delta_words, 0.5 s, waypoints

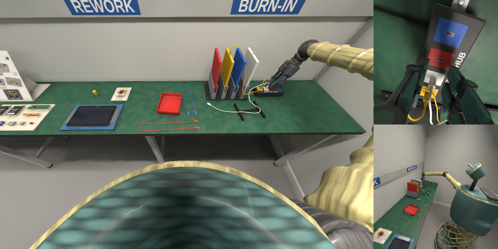R 587 530 716, -29 96 -2, 1 -1 -100, 32. Base. Camera 608, 0 81 58, 100 0 0

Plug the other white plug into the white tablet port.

R right 20 up 110 tipaway 0 B500500500
